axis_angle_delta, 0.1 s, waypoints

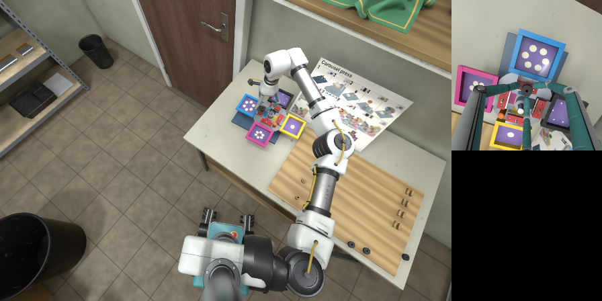R 715 -91 107, 0 0 -100, 83 -56 0, 33, tips 0 -23 199, 20 11 199, -20 12 199. Base. Camera 136 3 959, 35 6 -93, 16 -99 0

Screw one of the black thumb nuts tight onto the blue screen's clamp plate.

position: 0.0 0.0 0.0; rotation: 0.00 0.01 1.00 24.9; gripper: 3.3; thumb: 0.0 0.1 0.0; index: 0.0 0.0 0.0; middle: 0.0 0.0 0.0
base: 0.0 0.0 0.0
